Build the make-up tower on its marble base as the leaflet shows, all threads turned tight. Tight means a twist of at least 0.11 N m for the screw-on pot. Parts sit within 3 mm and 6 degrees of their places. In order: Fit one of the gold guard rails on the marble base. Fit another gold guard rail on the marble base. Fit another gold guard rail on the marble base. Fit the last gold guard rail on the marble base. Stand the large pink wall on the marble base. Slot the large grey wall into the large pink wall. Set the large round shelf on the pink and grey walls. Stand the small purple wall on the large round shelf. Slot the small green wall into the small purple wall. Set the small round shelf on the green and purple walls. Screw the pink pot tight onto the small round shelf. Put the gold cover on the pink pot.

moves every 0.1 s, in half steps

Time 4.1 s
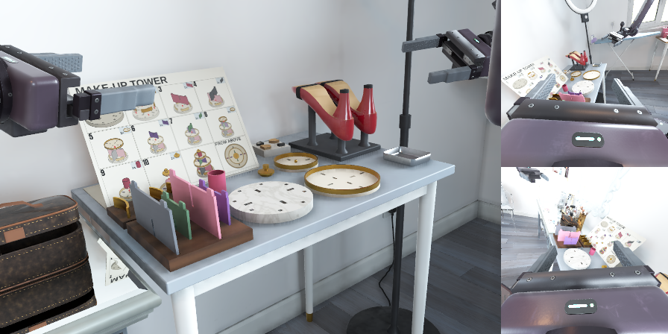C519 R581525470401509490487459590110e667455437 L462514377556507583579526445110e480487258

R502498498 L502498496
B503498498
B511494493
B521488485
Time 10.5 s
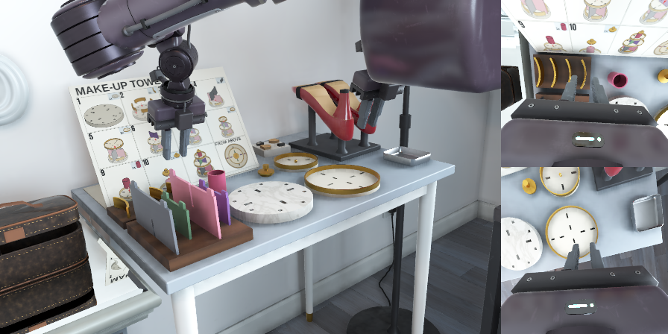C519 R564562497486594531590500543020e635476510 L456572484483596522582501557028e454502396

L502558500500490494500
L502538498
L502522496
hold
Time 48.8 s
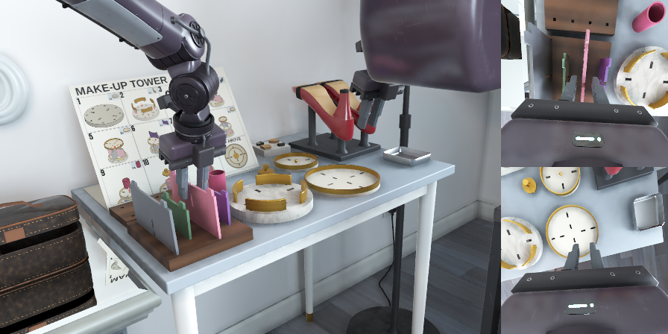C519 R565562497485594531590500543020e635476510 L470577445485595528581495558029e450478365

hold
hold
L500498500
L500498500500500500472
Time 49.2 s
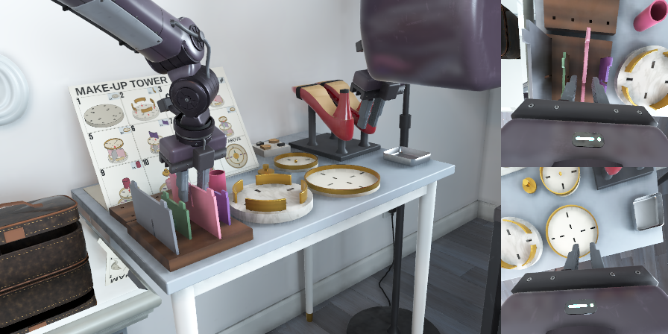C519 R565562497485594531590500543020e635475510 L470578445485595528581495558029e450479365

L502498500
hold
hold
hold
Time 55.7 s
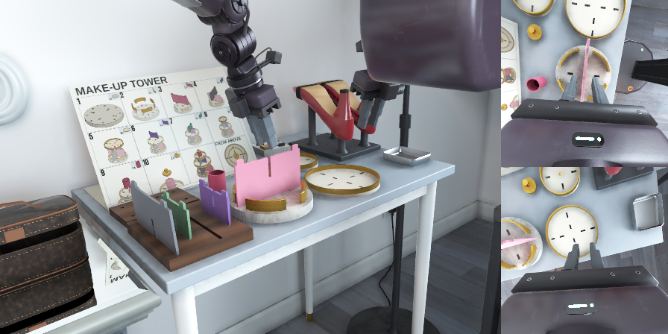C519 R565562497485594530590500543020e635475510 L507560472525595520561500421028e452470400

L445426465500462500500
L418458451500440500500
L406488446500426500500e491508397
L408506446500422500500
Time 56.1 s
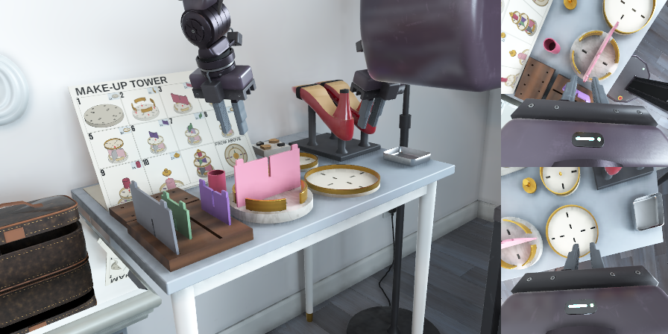C519 R565562497485594531590500543020e635475510 L489553462514595529590500457028e449469379

L412512449500422500500
L414512449500422500500
L412510449500420500500
L412510445500422500500
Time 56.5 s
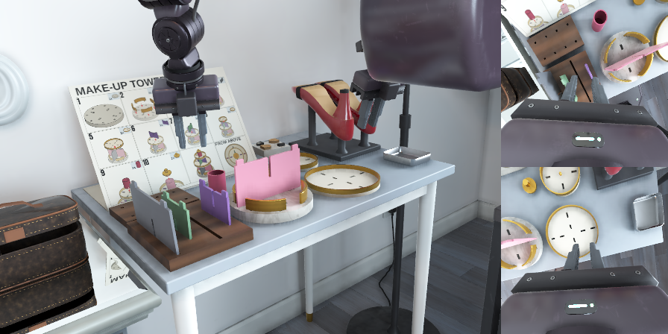C519 R565562497485594531590500543020e635475510 L469556451495595532599500516028e451474361

L410510444500428502500
L416512447500438502500
L432516454498454500500
L451520468500470500500
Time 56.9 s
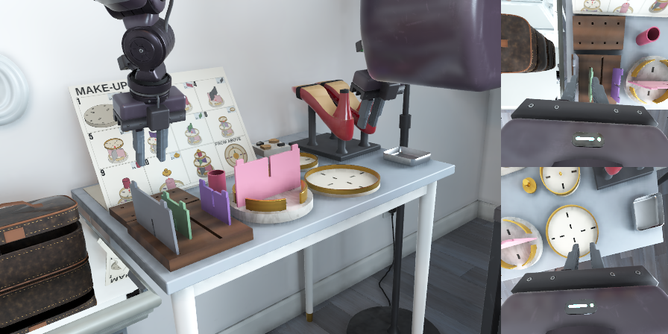C519 R565562497485594531590500543020e635475510 L452559440483595527583500555028e454478350

L473520484500486502500
L493518493
L502508498
L502500498500500500500
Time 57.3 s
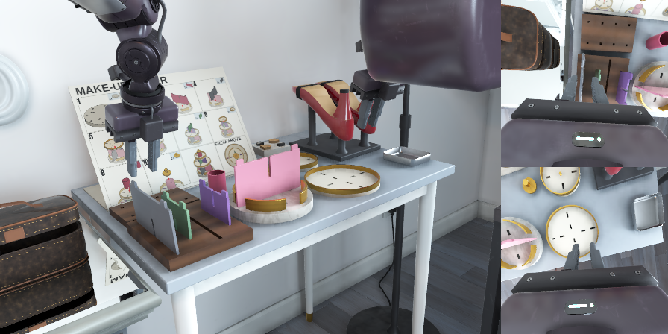C519 R565562497485594531590500543020e635475510 L450562439481595526581500558028e455478349

hold
hold
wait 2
L504498500
L506498502
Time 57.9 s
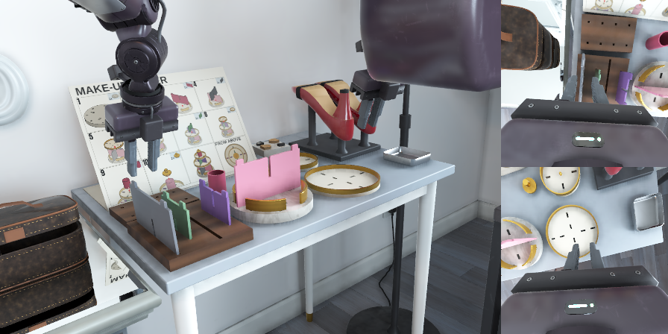C519 R565562497485594531590500543020e635475510 L450562439481595526581500559028e455478349

hold
hold
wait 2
L496522496504500496500
L493546493507500493500
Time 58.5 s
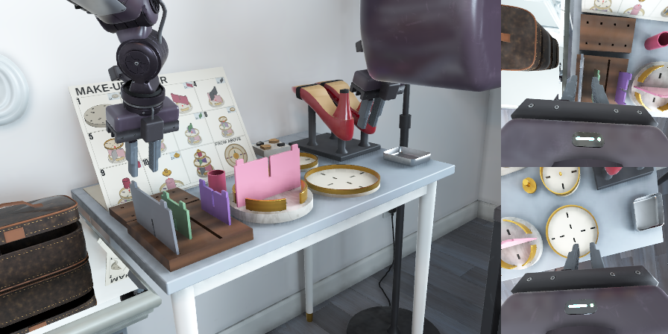C519 R565562497485594531590500543020e635475510 L450564439482595527581498558028e455479349

L495556494504500494500
L498552498
L502540500
L502528498500500500500
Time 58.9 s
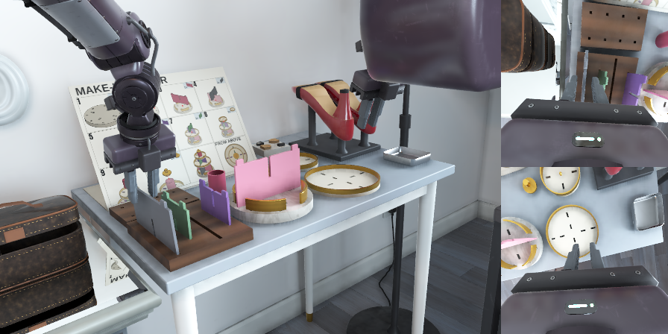C519 R564562497485594531590500543020e635475510 L448576438485594529581495558028e455480349

L502514498
L502502498
hold
hold
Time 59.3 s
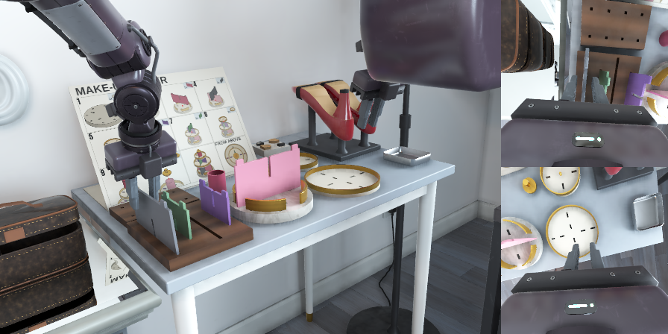C519 R565562497485594531590500543020e635475510 L448578438485595529581495558028e454480350

L502498500500500500472
hold
hold
hold
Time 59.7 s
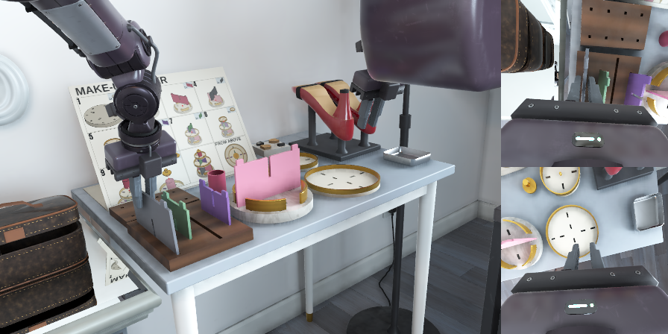C519 R565562497485594531590500543020e635475510 L448578438485595529581495558007e454480350

hold
hold
L502494498
L502474498
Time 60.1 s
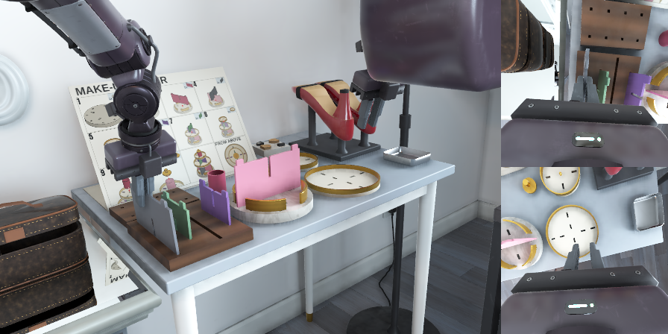C519 R564562497485594531590500543020e635475510 L448577438485595529581495558005e454480350

L502450500
L502424500
L506402502
L523394514
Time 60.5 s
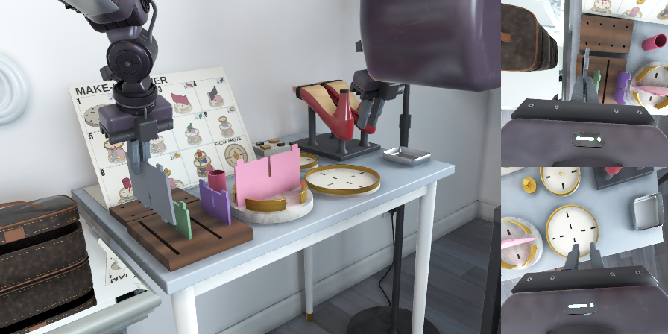C519 R564562497485594531590500543020e635475510 L449559439485594529581495558005e456479346

L542400528
Re498500500 L568430550498500502500e472464574
L591462568e466450614
L600482575498500504500
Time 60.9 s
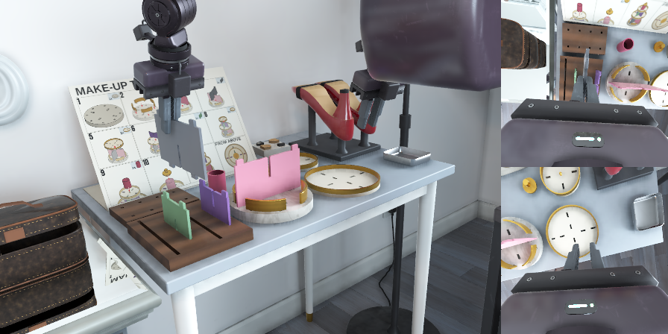C519 R565562497486594531590500543020e635476510 L464547451484595528581497558005e451472360

L602492573
L604494573498500502500e503446653
L602494571e524436650
L599492568e544436642
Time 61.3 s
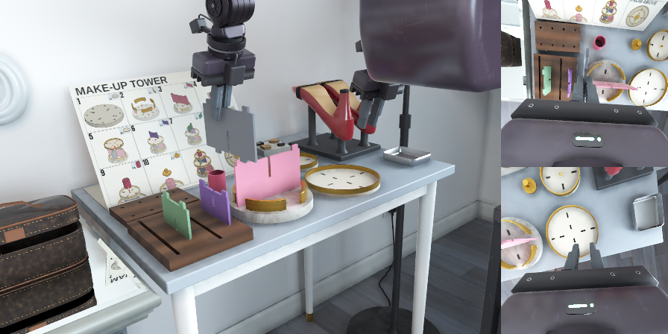C519 R565562497485594531590500543020e635476510 L486546467482595527581499559005e452460392

L595494566500500502500e553456631
L580502557e551482609
L563510543e542500580
L536518523
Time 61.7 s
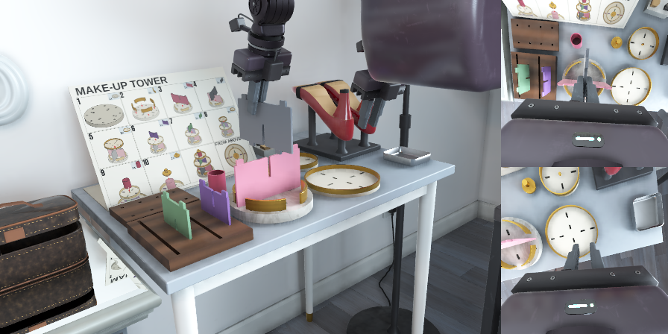C519 R565562497485594530590500543020e635476510 L502547479481595526581500559005e462454416

L513520507500502500500
L502514498
hold
hold
hold
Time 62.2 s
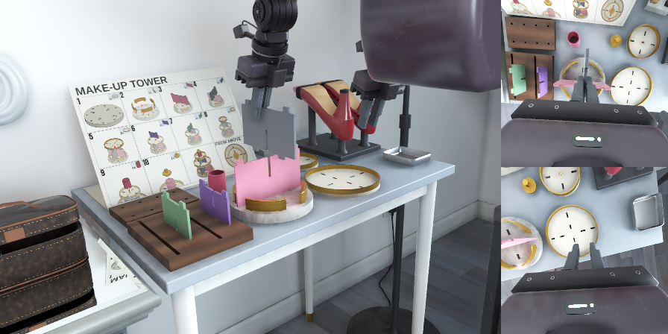C519 R565562497485594531590500543020e635476510 L503550479481595526581500558005e463456419

hold
hold
L498498496
hold
hold
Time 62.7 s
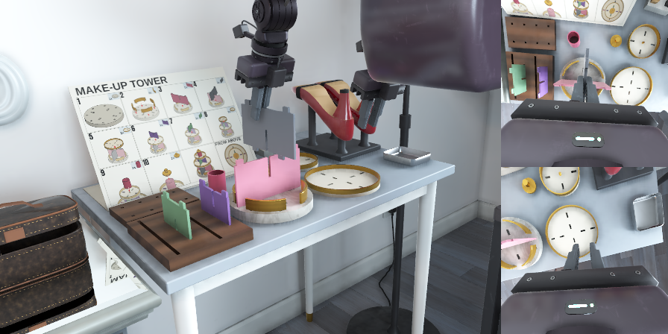C519 R565562497485594530590500543020e635476510 L503550479481595526581500558005e463456418

L500498498
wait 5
L502506496
L502514496500498498500
L500524496
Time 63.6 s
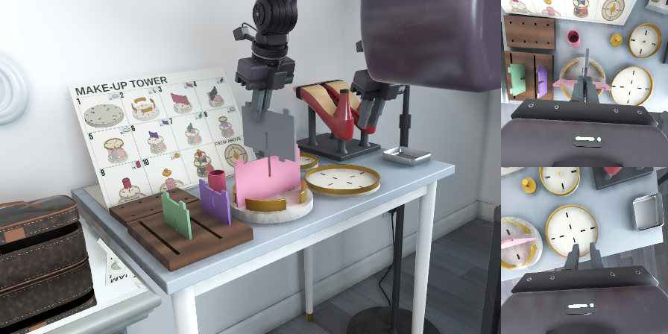C519 R565562497485594531590500543020e635476510 L503551479481595526581500559005e463457419

L500530496
L500536496
L502540498
L500538498
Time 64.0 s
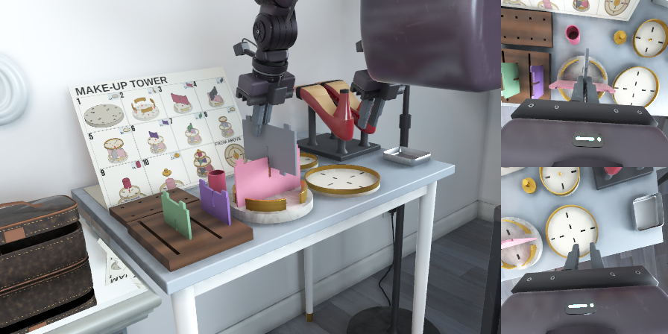C519 R565562497485594531590500543020e635476510 L503559479482595526581500559005e463461421

L500532496
L502524496500500500500
L500520496
L500514498
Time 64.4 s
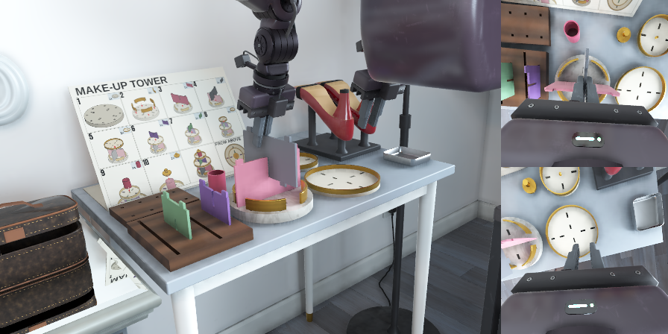C519 R565562497485594531590500543020e635476510 L503564479481595526581500559005e463464422

hold
hold
L500498498e504492502
L500486496
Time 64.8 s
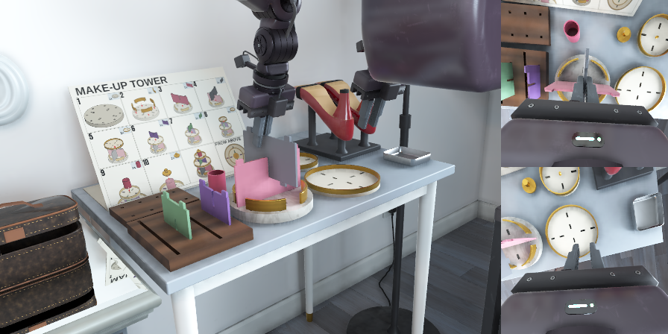C519 R565562497485594530590500543020e635476510 L503564478482595525581500559005e463464422

L500482498
hold
hold
hold
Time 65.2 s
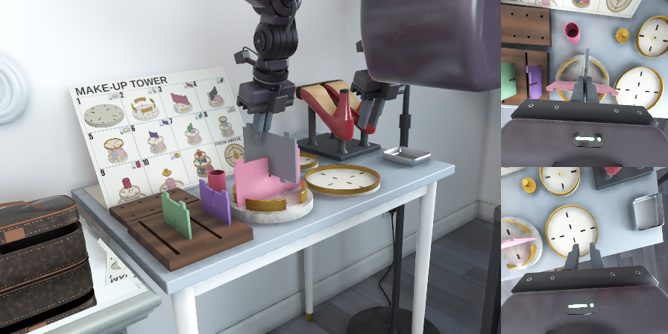C519 R565562497485594531590500543020e635476510 L503562478481595526581500559005e463462422

hold
hold
hold
hold
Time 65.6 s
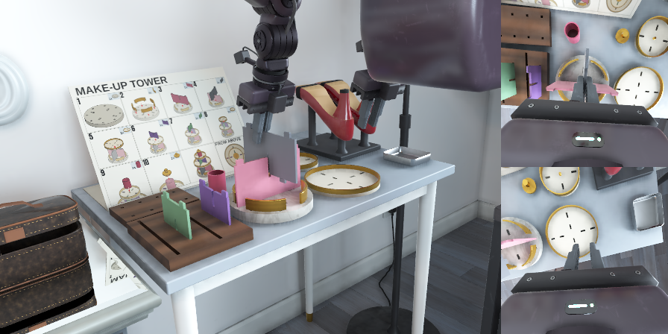C519 R565562497485594530590500543020e635476510 L503562479481595526581500559005e463462422

R476510498497492508500e502498502
R448522498493484515500
R426532496486474523500
R414536495481464531500
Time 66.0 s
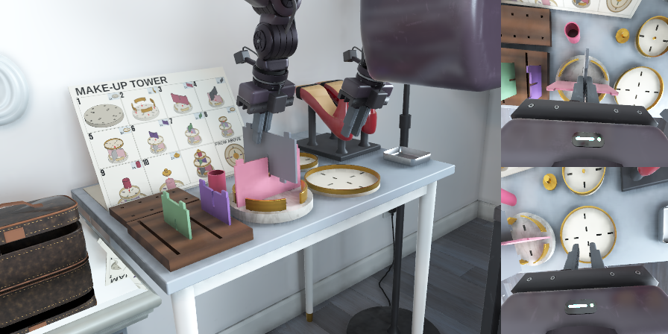C519 R552568496470593520582515556020e638478510 L503562478481595526581500559005e463462422

R420532497483466531500
R436524499488474523500
R454516496493484515500
R470510496495492510500
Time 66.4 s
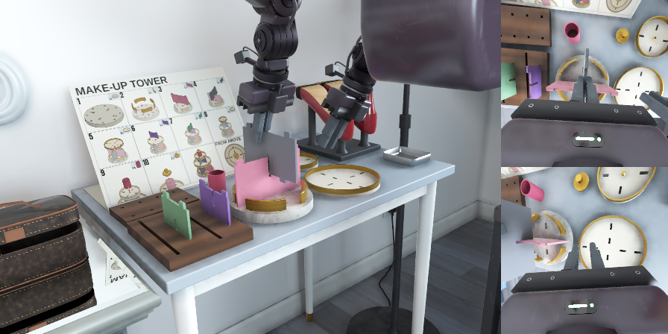C519 R541573497455589506569530566020e641485509 L503562479481595526581500559005e463462422

R486504497498496504500
R496500498
hold
hold
R500498498
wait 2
L500498498500500502500
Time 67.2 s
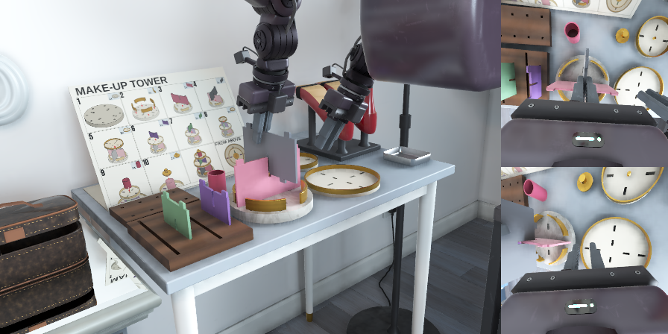C519 R539573496453588505567532567020e640485509 L503562479481595526581500559005e463462422

L500498500
L500504500502502502500
L500512498
L500516496500500500500
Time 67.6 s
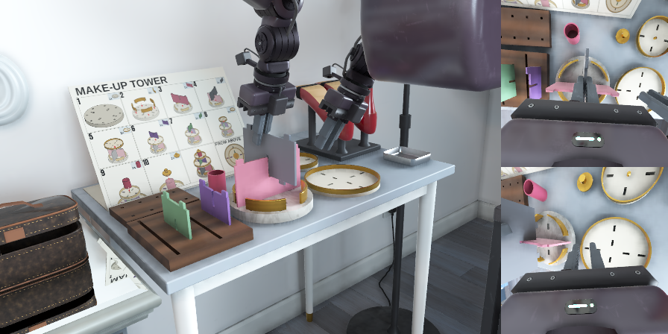C519 R539573496453588505567532567020e640485509 L503564479480594527581501558005e464463423

L500516498
L500510498
L500502498
hold
hold
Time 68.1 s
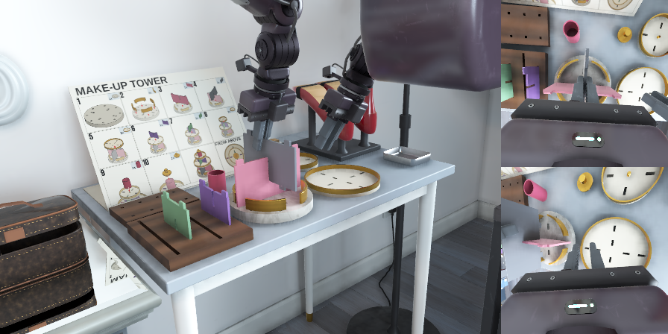C519 R539573496453588505567532567020e640485509 L503566479480594526581501558005e464465423

L500512498
L500526498
L500530498
L500528498
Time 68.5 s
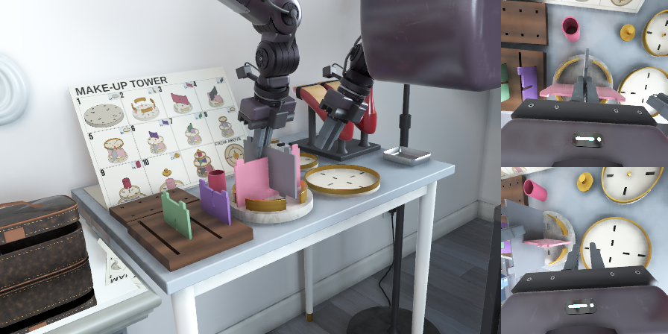C519 R539573496453588505567532567020e640485509 L503571479480594526581501558005e464467424

L500526496
L500522496
L500512496
L500502498
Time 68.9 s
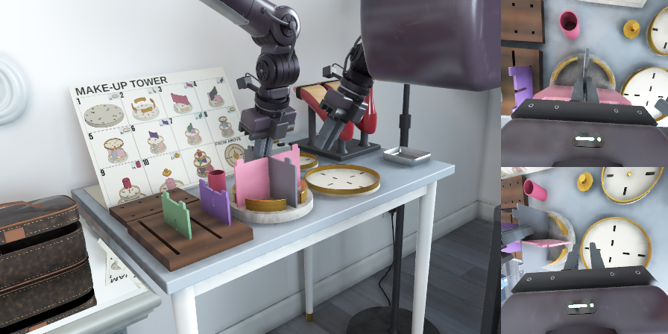C519 R539573496453588505567532567020e640485509 L503575479480594527581500558005e464470425

hold
hold
L500498498
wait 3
L500498498500500500524
hold
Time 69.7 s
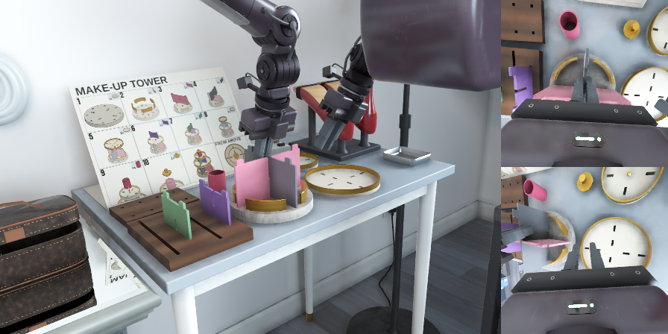C519 R539573496453588505567532567020e640485509 L503575479480594526581501558005e464470425

hold
hold
hold
hold
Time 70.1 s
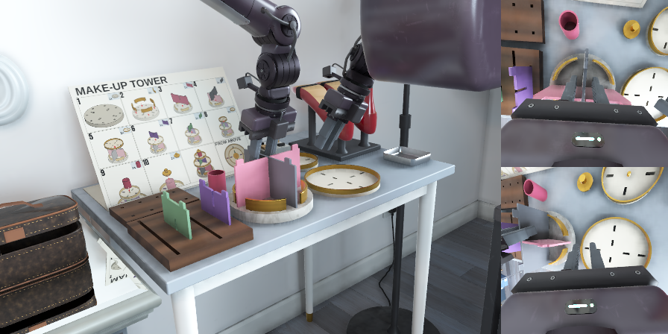C519 R539573496453588505567532567020e640485509 L503575479480594526581501558029e464470425

R505500488502494498500 L500490498
R515506467507476491500 L500464498
R522512450515458483500 L499434494
R525514442524442480500 L493408489
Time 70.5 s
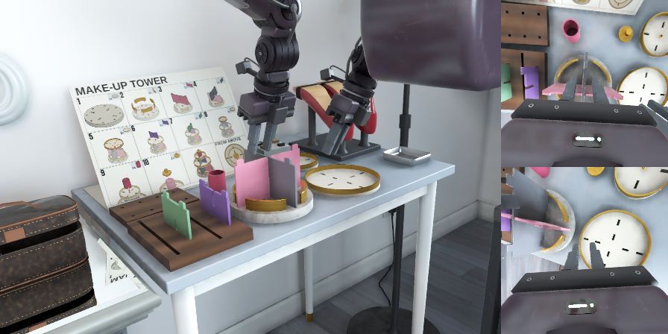C519 R542575489460592502552521583020e637485510 L502565478480594526581501558029e463466423

R527516440526436478500 L476404476
R525518446525444484500 L450428450500502500500e463462417
R518520455521458490500 L428462430500504500500e451482388
R510522473512476495500 L418490421500506500500e451508371
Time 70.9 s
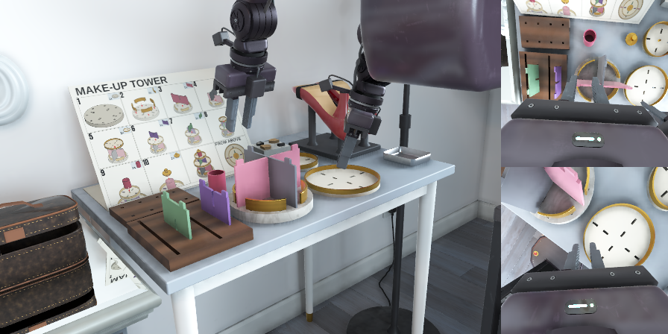C519 R547580479469595505518501598020e628484511 L490552467481594527582500557029e456458405

R505520484504490498500 L414504419500506500500e459526360
L415510417500506500500e474538353
R504502498 L418508419500504502500
R502500500500500500500 L422506423502504502500
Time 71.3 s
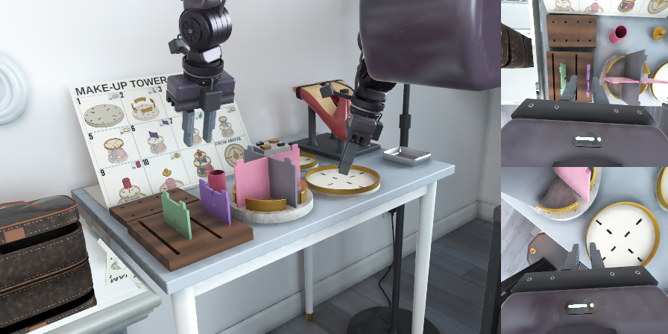C519 R547582478469595505516500599020e627485511 L472554450482594528585500553029e450466372

L428508430500504500500
L441508439500504500500
R502498500 L454504454
L468502469
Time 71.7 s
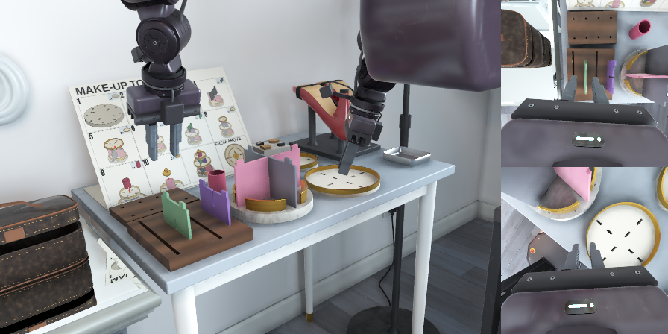C519 R547582477469595505516500599020e627485511 L459556438483594530586500551029e455478347

L482500480
hold
hold
hold
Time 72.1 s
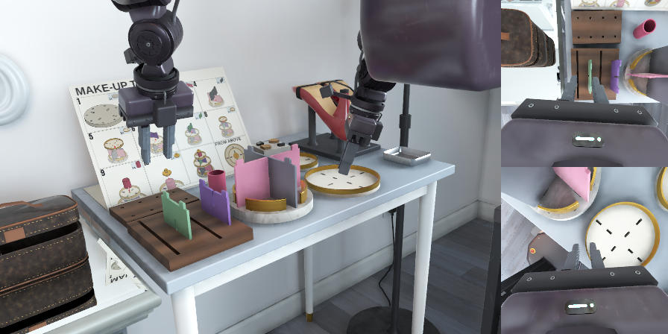C519 R547582478469595505516500599020e627485511 L457556436483594529586500551029e457480344

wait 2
L504498500
hold
L504498500
hold
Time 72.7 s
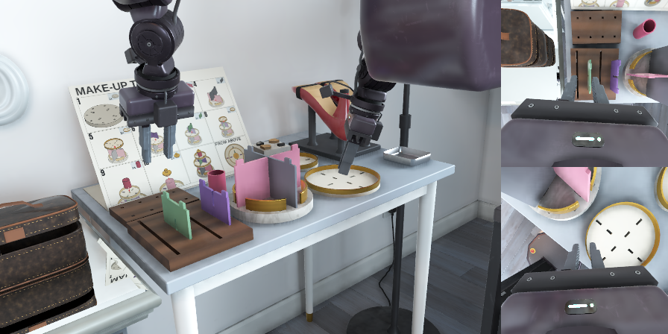C519 R547582478469595505516500599020e627485511 L458556436483594529586500551029e457479344

hold
R504520502
R506540504
R506546502e494520498
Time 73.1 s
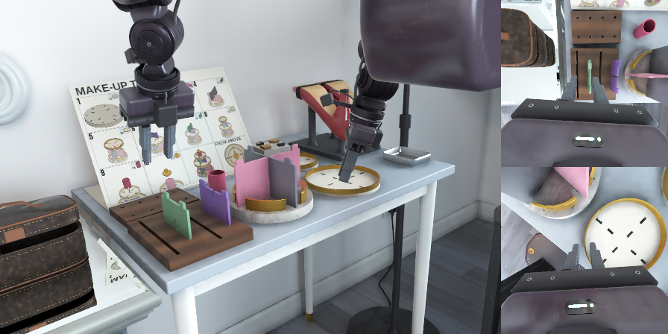C519 R548588478470595505516500599020e627488511 L458556436483594529586500551029e457479344

R504540500e494516500
R502532500
R502522500
R502510498
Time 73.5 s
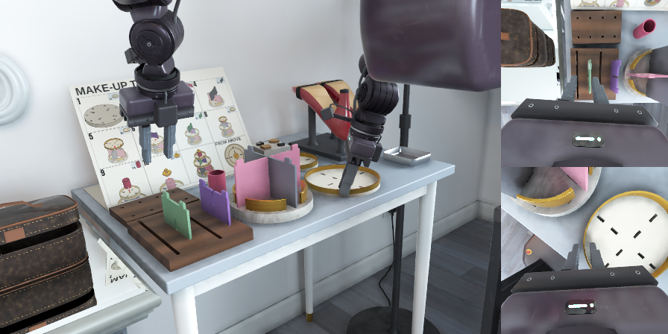C519 R548594478470595505516500599020e625491511 L458556436483594529586500551029e457479344

hold
hold
R502498500500500500480
hold
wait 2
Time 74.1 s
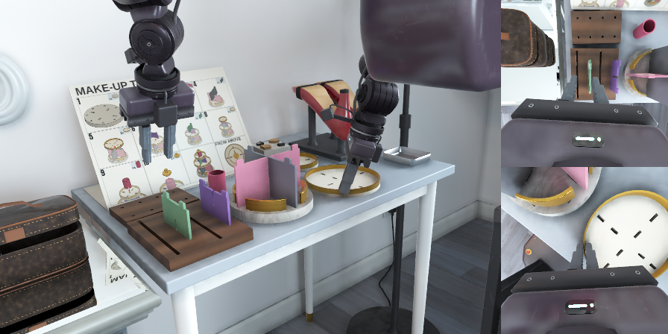C519 R548594478470595505516500599004e625491511 L458556436483594529586500551029e457479344

hold
hold
R502494500
R502468500
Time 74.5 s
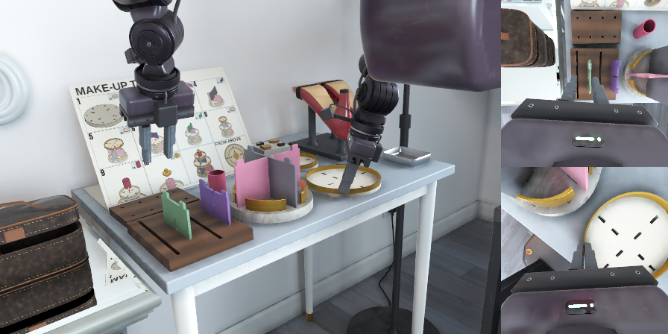C519 R548593478470595504516501599004e625491511 L458556436483594529586500551029e457479344

R502436500
R502404498
R502382498e510434505
R498374498e502426502
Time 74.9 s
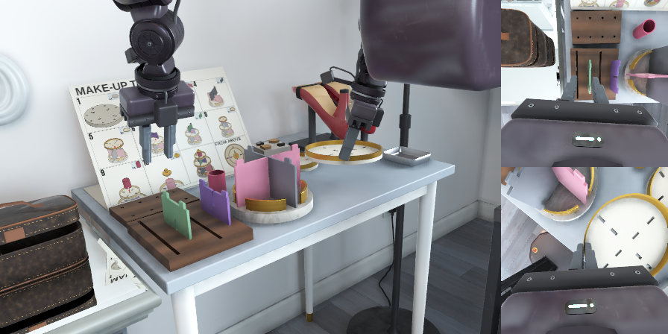C519 R548571478469595504516501599004e628481512 L458556436483594529586500551029e457479344

R488378495e492430499
R457402482e450444500
R424432470e404460498
R399468459e376480492
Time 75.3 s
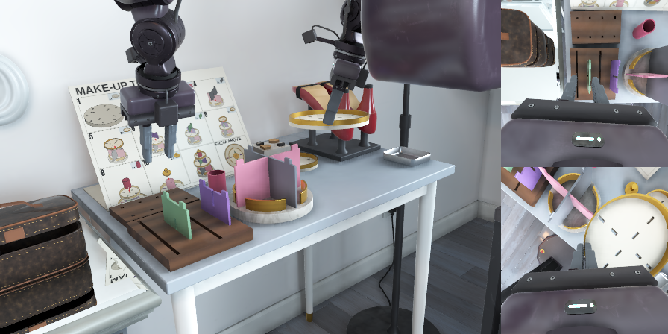C519 R536553474470595504516501599004e618469511 L458556436482594529586500551029e457479344

R387496454e367496481
R389508455
R395510457
R415514463
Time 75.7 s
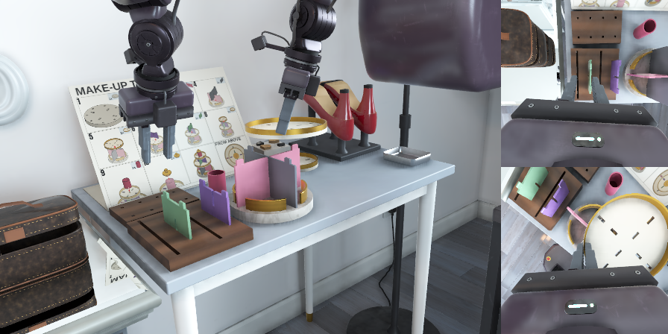C519 R511555464470595504516501599004e591469506 L457556436483594529586500551029e457479344

R436518473
R463522487
R488522497
R500514500
